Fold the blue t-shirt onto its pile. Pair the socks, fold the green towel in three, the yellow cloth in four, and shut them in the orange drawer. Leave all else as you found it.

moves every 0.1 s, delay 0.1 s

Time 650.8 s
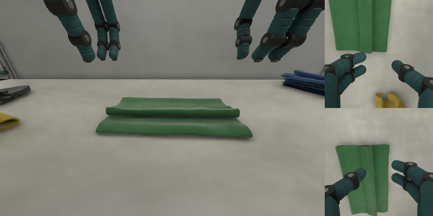C525 R533497303500600501497501400040t500471646i512528647m488528647e606451290 L470497306500600500496500400040t500529646i512472647m488472647e396442292 E500525

R493522525498501500500t500503500i500497500m500497500 L511522524498500500500t500497500i500503500m500503500
R493520523499500500500t500505500i500495500m500495500 L510520522t500495500i500505500m500505500
R493519520499500500500t500504500i500496500 L509519519499499500500
R494518518498500500500t500505500i500495500m500495500 L508518517499499500500t500495500i500505500m500508500
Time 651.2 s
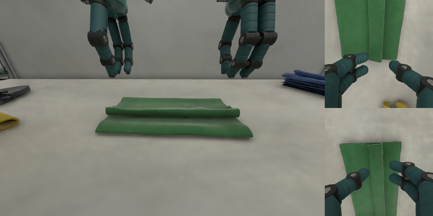C525 R530507314500600497497497400028t500477645i512523647m488523646e600458295 L474507316500600497496497400029t500523645i512477647m488477646e404448298 E500525

R496517515t500505500i500495500m500495500 L507517515499500500500t500495500i500505500m500505500
R496515512499500500500t500505500i500495500m500495500 L506516512499500500500t500495500i500505500m500505500
R497514509t500505500i500495500m500495500 L505514508499500500500t500495500i500505500m500504500
R497514507t500502500i500498500m500498500 L503513506t500494498i500505499m500505499
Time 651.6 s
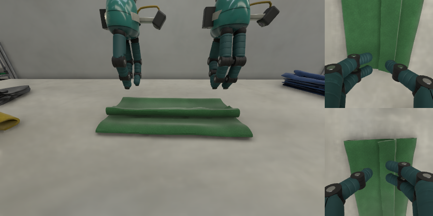C525 R528514320500600495497495400017t500483645i512517646m488517646e597462297 L477514322499600495497495400017t500517645i512483647m488484646e408452301 E500525

R497513506500500500500t500508497i500494498m500494498 L503513506t500486494i500511496m500511496
R498512506t500502500i500497500m500498500 L503512506t500499500i500501500m500501500
R498512505t500503499i500497499m500497499 L503512505t500498500i500502500m500502500
R498511505499500500500t500498502i500500501m500500501 L502511504499500500500t500507503i500496502m500496502
